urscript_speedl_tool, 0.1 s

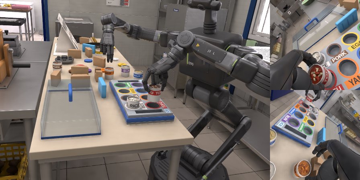R -114 336 1290, 0 100 0, 9 0 -100, 60, tips 15 9 125, 24 84 126, 7 84 126, -10 40 66, -21 40 59. L 108 345 897, 0 100 0, 96 0 27, 44, tips 16 -15 124, 24 -75 125, 7 -74 125, -10 -43 56, -22 -42 51. Base. Camera 457, 3 37 93, 100 -8 0

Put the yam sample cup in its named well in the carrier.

speedl(in_tool([-0.002, 0.002, 0.132, 0.00, 0.00, 0.00]), a=5) # right
rq_move(96) # right
set_thumb([0.000, 0.000, 0.000]) # right
set_index([0.000, 0.000, 0.000]) # right
set_middle([0.000, 0.000, 0.000]) # right
set_ring([0.000, 0.000, 0.000]) # right
set_little([0.000, 0.000, 0.000]) # right
speedl(in_tool([-0.004, 0.000, 0.068, 0.00, 0.00, 0.00]), a=5) # left
rq_move(176) # left
set_thumb([0.000, 0.000, 0.000]) # left
set_index([0.000, 0.000, 0.000]) # left
set_middle([0.000, 0.000, 0.000]) # left
set_ring([0.000, 0.000, 0.000]) # left
set_little([0.000, 0.000, 0.000]) # left
set_base([0.000, 0.000, 0.00])
